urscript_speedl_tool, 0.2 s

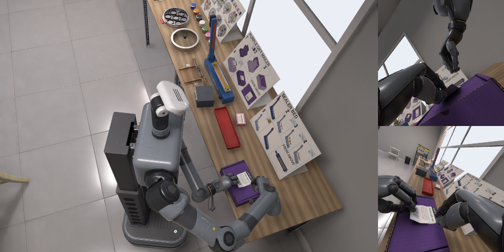R 431 1523 545, -18 94 28, 15 -26 95, 0, tips 16 42 123, 24 52 125, 6 53 125, -13 51 121. L 344 1559 570, 72 58 38, -52 82 -26, 0, tips 17 -41 124, 24 -54 125, 6 -54 125, -13 -49 121. Base. Camera 2458, 5 86 50, 100 -6 0

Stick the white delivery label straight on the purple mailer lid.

speedl(in_tool([0.063, 0.077, 0.077, 0.08, -0.24, -0.43]), a=5) # right
rq_move(255) # right
set_thumb([0.000, 0.000, 0.000]) # right
set_index([0.000, 0.000, 0.000]) # right
set_middle([0.000, 0.000, 0.000]) # right
set_ring([0.000, 0.000, 0.000]) # right
speedl(in_tool([0.003, 0.001, 0.005, 0.02, 0.00, 0.00]), a=5) # left
rq_move(255) # left
set_thumb([0.000, 0.000, 0.000]) # left
set_index([0.000, 0.000, 0.000]) # left
set_middle([0.000, 0.000, 0.000]) # left
set_ring([0.000, 0.000, 0.000]) # left
set_base([0.000, 0.000, 0.00])
